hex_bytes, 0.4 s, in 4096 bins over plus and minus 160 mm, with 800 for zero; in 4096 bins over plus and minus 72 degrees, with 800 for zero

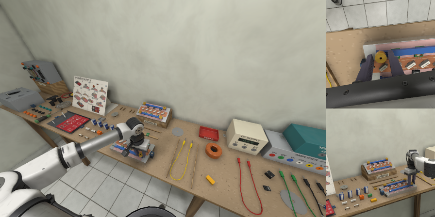R -127 573 345, 0 100 1, -97 0 26, 32. Base. Camera 631, 0 59 81, 100 0 0

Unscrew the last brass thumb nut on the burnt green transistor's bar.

800800800800800808FFC800800800
